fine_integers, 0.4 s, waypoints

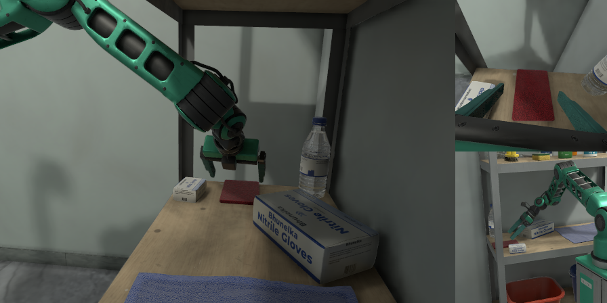R 425 -834 71, 71 -19 -68, -26 -97 0, 128. Camera -381 -747 347, 97 -7 -25, -6 -100 4
42524,-83407,7107,27676,-3627,12024,12800

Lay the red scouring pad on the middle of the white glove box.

45499,-85152,2023,28737,-2103,11053,12800
